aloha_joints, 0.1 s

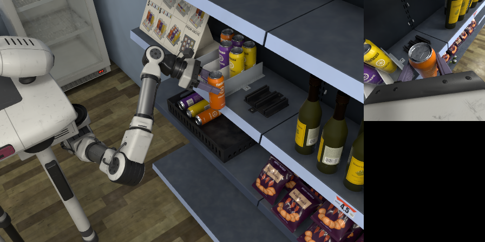R joints 86 103 -49 116 -120 100 62, 677 -286 471, 65 -60 -47, -67 -74 2, 52. Torso joints 494. Base. Camera 90 -1113 1259, 35 65 -68, 83 -55 -11
[1.502, 1.789, -0.854, 2.032, -2.102, 1.744, 1.075, 0.47, 0.494, 0.000, 0.000, 0.000]

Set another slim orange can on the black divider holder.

[1.399, 1.874, -0.965, 1.864, -2.174, 1.788, 1.166, 0.39, 0.494, 0.000, 0.000, 0.000]
